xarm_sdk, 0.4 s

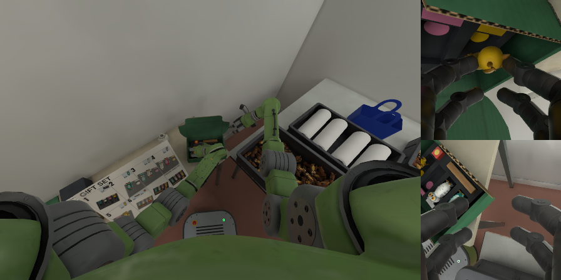R 614 -202 965, 22 53 -82, 74 -64 -22, 42, tips 18 -29 147, 18 29 147, -18 29 147, -18 -29 147. L 532 58 867, 49 49 -72, -51 83 22, 22, tips 18 18 147, 18 -20 147, -18 -15 146, -18 15 145. Base. Head -5 58. Camera 102 -7 1656, 53 -5 -85, -9 -100 0
right.set_servo_cartesian([614.1, -201.8, 965.1, -165.3, -32.2, 41.4])
right.set_gripper_position(284)
right.move_thumb(18.4, -29.4, 146.6)
right.move_index(18.4, 28.7, 146.7)
right.move_middle(-18.4, 28.7, 146.6)
right.move_ring(-18.4, -29.1, 146.7)
left.set_servo_cartesian([531.8, 58.2, 866.9, 162.6, 41.5, -160.3])
left.set_gripper_position(145)
left.move_thumb(18.4, 18.0, 146.8)
left.move_index(18.4, -19.5, 146.6)
left.move_middle(-18.4, -14.9, 145.6)
left.move_ring(-18.4, 14.9, 145.4)
base.move(0.0, 0.0, 0.0)
head.move(-5.0, 58.0)

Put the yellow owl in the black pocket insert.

right.set_servo_cartesian([614.4, -202.0, 965.0, -165.3, -32.2, 41.4])
right.set_gripper_position(285)
right.move_index(18.4, 29.0, 147.0)
right.move_middle(-18.4, 29.0, 146.7)
right.move_ring(-18.4, -29.4, 146.6)
left.set_servo_cartesian([544.5, 57.4, 865.3, 162.5, 41.4, -160.4])
left.set_gripper_position(32)
left.move_thumb(18.4, 6.8, 142.7)
left.move_index(18.4, -2.1, 140.5)
left.move_middle(-18.4, -2.7, 140.7)
left.move_ring(-18.4, 2.6, 140.5)
base.move(-0.1, -0.1, 0.0)
